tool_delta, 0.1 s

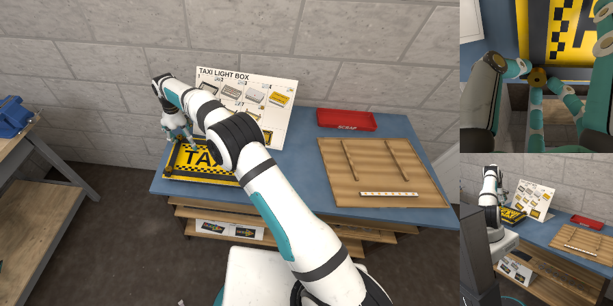R -211 708 619, 0 100 0, -86 0 -50, 31, tips 0 -23 146, 93 -30 143, 13 19 146, -14 19 147, -91 -30 144. Base. Head 8 53. Camera 796, 0 80 60, 100 0 0

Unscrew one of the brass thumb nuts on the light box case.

R500500500500500554501t500499501i513495491m500500500r500500500l487496492 B500500500 E500500
